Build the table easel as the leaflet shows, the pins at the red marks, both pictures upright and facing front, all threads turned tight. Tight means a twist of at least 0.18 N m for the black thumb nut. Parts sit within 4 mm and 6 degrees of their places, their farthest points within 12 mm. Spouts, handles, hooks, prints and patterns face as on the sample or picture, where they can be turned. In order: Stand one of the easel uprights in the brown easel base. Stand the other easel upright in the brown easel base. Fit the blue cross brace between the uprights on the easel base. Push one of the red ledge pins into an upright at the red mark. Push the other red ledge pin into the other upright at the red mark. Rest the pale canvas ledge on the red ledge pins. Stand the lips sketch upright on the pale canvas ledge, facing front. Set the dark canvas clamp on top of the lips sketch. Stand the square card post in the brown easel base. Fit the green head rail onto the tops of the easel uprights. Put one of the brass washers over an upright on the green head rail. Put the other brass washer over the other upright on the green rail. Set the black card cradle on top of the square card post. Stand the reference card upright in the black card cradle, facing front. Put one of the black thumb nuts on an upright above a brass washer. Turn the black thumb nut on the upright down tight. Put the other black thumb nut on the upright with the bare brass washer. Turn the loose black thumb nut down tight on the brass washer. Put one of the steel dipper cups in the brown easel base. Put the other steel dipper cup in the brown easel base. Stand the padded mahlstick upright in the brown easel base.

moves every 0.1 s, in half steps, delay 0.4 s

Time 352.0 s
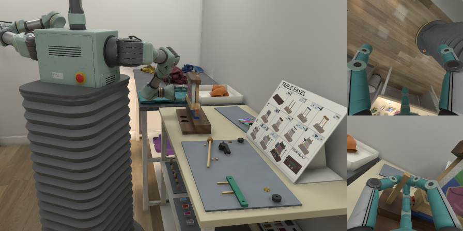C520 R526611663599499513513501401008t500482645i506507642m494507642e496556620 L349574650500600499595500467142t500582646i572459646m428459646e285532627

R501532494
R501528494
R500518496
hold
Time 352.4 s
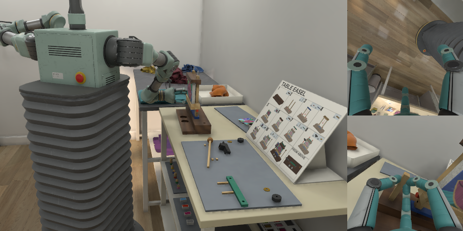C520 R527616663599499513513500401008t500482645i506507642m495507642e496561619 L349574650500600499595500467142t500582646i572459646m428459646e285532627

hold
R502500496
hold
hold
